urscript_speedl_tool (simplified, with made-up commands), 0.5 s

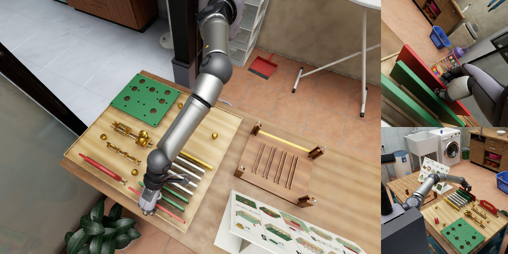R -134 678 81, 0 100 0, -49 0 -87, 15, tips 13 25 105, 20 53 105, 5 53 105, -9 34 55. Base. Camera 748, -2 88 48, 100 3 0

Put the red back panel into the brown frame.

speedl(in_tool([0.000, 0.000, 0.000, 0.00, 0.00, 0.00]), a=5)
rq_move(245)
set_thumb([0.000, 0.012, 0.000])
set_index([0.000, -0.009, 0.000])
set_middle([0.000, -0.013, 0.001])
set_ring([0.000, 0.000, 0.000])
set_base([0.000, 0.000, 0.000])
